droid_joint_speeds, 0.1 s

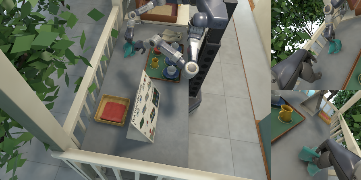R joints 13 74 -92 48 113 -57 -65, 575 12 101, 0 0 -100, 5 100 0, 0, tips 16 39 123, 17 54 124, 7 45 63, -10 43 56, -22 42 51. L joints 82 71 -83 113 77 -58 -2, 464 254 242, 12 -8 -99, -85 50 -14, 22, tips 15 -21 124, 15 -72 126, 6 -44 74, -10 -40 66, -21 -39 59. Torso joints 634. Base. Camera 318 1334 1270, 9 -56 -82, -99 -16 0

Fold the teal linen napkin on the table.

[0.21, -0.11, 0.02, 0.06, -0.06, -0.04, -0.16, 1.00, 0.000, 0.000, 0.000, 0.000, 0.000, 0.000, 0.000, 0.000, 0.000, 0.000, 0.000, 0.000, 0.000, 0.000, 0.000, 0.00, 0.00, 0.00, 0.00, 0.00, 0.00, 0.00, 0.77, 0.000, 0.000, 0.000, 0.000, 0.000, 0.000, 0.000, 0.000, 0.000, 0.000, 0.000, 0.000, 0.000, 0.000, 0.000, 0.000, 0.000, 0.000, 0.00]
